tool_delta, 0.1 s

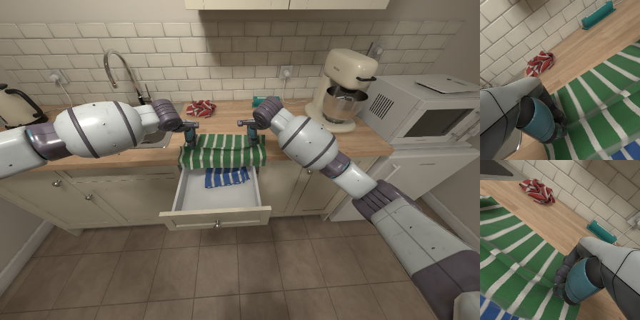R 62 499 622, 0 100 -1, -12 1 99, 0, tips 22 47 153, 30 65 154, 5 63 153. L -233 498 607, -1 100 1, 0 1 -100, 0, tips 20 -46 154, 29 -62 154, 5 -60 154. Base. Head -5 45. Camera 1448, 0 71 71, 100 0 0

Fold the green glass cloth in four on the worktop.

R500500494500500500500t501512496i500493498m500498499 L500500494500500500501t502481494i499511496m501504498 B500500500
